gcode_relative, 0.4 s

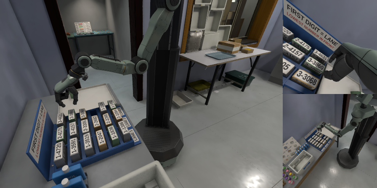R 490 -514 135, 1 -3 -100, 54 -84 3, 23, tips 19 27 149, 20 85 150, 8 54 84, -13 49 77. Base. Camera 1047 -25 587, -84 -12 -54, -13 99 -1

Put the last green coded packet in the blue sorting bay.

G91 G1 X-80.4 Y-51.6 Z0.4 A1.8 B0.9 C0.1 S23.0
M100 (middle) -0.9 -0.4 2.6
